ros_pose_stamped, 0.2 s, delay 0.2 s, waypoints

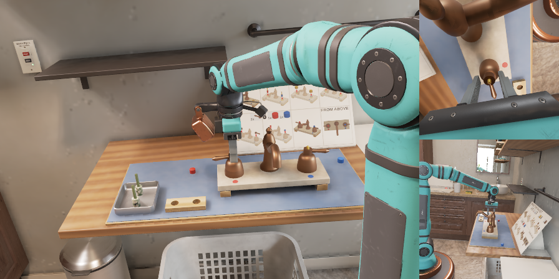R 600 144 874, 0 0 -100, -99 14 0, 40. Camera -289 292 1364, 90 -8 -44, -14 -99 -9
pose: {position: {x: 0.6004, y: 0.1442, z: 0.8744}, orientation: {x: -0.655, y: 0.756, z: 0.000, w: 0.000}}
gripper: {position: 0.0400}

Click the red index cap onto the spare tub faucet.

pose: {position: {x: 0.6327, y: 0.1802, z: 0.9030}, orientation: {x: -0.649, y: 0.760, z: -0.001, w: -0.001}}
